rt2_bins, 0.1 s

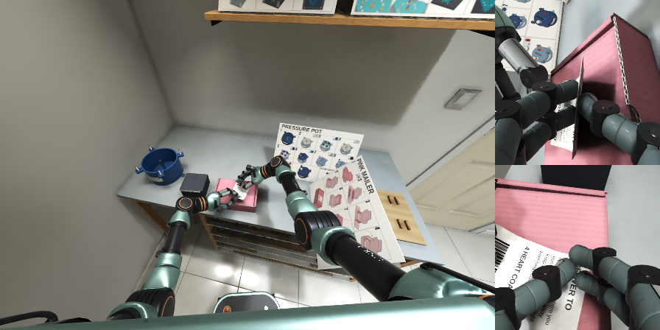R 629 8 897, 15 75 -64, 99 -8 13, 0, tips 0 -9 145, 12 2 146, -12 5 145. L 545 32 895, 40 -83 -38, -52 14 -84, 0, tips 0 7 145, 12 -6 146, -12 -6 146. Base. Head -3 48. Camera 134 -4 1580, 66 -3 -75, -5 -100 0

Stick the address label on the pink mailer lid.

0 128 128 130 128 128 128 254 128 138 122 128 121 124 128 120 124 127 128 132 128 128 128 255 128 128 128 128 128 128 128 128 128 128 128 128 128 128
